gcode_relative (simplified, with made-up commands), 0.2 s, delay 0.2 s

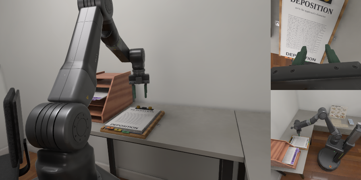R 609 205 946, 1 0 -100, 60 -80 1, 50. Base. Camera -119 -429 1209, 72 66 -23, 66 -74 -6

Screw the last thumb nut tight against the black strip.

G91 G1 X0.3 Y0.1 Z-0.2
